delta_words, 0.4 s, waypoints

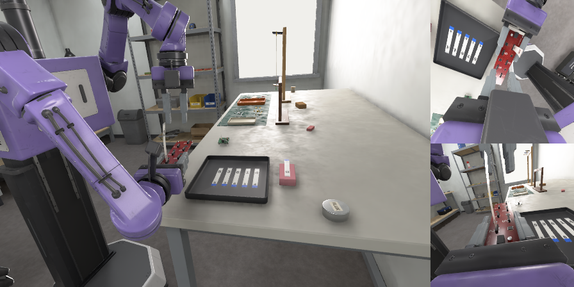R -128 241 529, 13 0 99, 99 0 -13, 49. L -111 145 562, -8 99 -7, -99 -8 -7, 28. Camera 330, -3 37 93, 100 9 0

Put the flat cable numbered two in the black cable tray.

R right 0 tipaway 0 close 10 L left 25 up 2 near 54 tipaway 3 cw 13 tipright 5
